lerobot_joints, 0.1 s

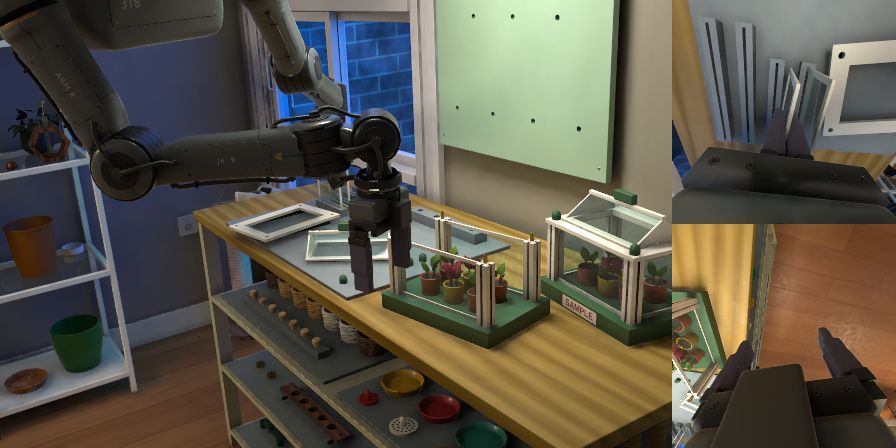R joints 16 -10 -30 79 -2 -98 34, 463 22 210, 0 0 -100, 0 -100 0, 94. L joints -10 32 117 41 16 -73 25, -160 751 99, 0 0 -100, -46 -89 0, 7. Torso joints 688. Base. Camera 1044 -840 643, -58 75 -32, 80 59 -7
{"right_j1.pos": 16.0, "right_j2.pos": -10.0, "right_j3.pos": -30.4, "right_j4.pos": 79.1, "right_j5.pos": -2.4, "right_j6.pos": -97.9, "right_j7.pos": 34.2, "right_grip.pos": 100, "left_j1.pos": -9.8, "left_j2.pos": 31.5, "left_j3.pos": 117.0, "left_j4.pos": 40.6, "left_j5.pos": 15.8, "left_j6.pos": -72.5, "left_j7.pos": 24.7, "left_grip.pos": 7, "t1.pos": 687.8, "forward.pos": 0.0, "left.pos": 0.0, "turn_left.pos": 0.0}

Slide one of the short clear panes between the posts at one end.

{"right_j1.pos": 16.0, "right_j2.pos": -10.0, "right_j3.pos": -30.3, "right_j4.pos": 79.2, "right_j5.pos": -2.4, "right_j6.pos": -98.0, "right_j7.pos": 34.1, "right_grip.pos": 100, "left_j1.pos": -8.0, "left_j2.pos": 27.0, "left_j3.pos": 112.7, "left_j4.pos": 54.6, "left_j5.pos": 18.9, "left_j6.pos": -82.1, "left_j7.pos": 22.8, "left_grip.pos": 0, "t1.pos": 687.8, "forward.pos": 0.0, "left.pos": -0.1, "turn_left.pos": 0.0}
